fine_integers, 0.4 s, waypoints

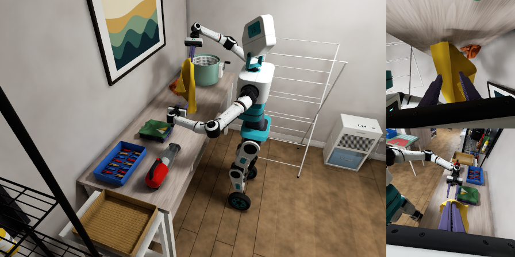R 524 -8 452, -11 72 -68, 99 15 -1, 2. L 508 193 188, 9 -97 -21, 100 9 2, 49. Base. Camera -74 1512 1111, 28 -73 -62, -93 -36 0
52403,-835,45244,-15851,-18404,-6839,185,50759,19278,18756,13008,13996,-10296,4901,0,0,0

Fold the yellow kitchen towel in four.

52560,-715,45277,-15722,-18521,-6911,0,50643,19333,18790,12847,14069,-10437,5301,5,-1,0
